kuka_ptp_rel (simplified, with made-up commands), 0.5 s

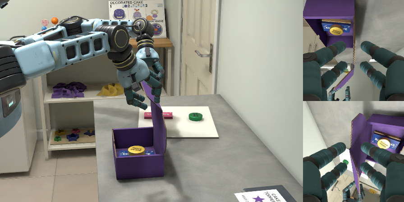R joints 135 49 -116 104 -67 60 45, 533 -138 273, 42 35 -84, -89 -2 -46, 21, tips 19 -19 131, 19 19 131, -19 19 131, -19 -19 131. L joints 108 54 -101 84 -48 70 32, 546 172 212, 9 -63 -77, 99 11 3, 21, tips 19 18 131, 19 -19 131, -19 -18 131, -19 19 131. Torso joints 694. Base. Camera 507 -1280 679, 3 94 -34, 100 -3 0

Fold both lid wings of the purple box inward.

R: PTP_REL {A1 -19.98, A2 -12.26, A3 6.14, A4 -35.27, A5 22.01, A6 18.01, A7 -22.02}
R: GRIP(21.5)
L: PTP_REL {A1 0.22, A2 0.35, A3 0.01, A4 0.67, A5 -0.14, A6 -0.13, A7 0.32}
